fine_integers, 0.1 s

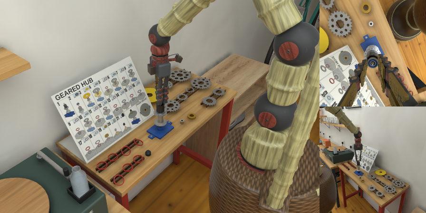R 480 -130 182, 0 0 -100, -75 66 0, 26. Base. Camera 55 821 919, 33 -73 -60, -91 -41 -1
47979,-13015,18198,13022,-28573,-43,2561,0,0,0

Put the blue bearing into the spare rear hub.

47996,-13033,17551,13032,-28599,-1,1411,6,-3,0
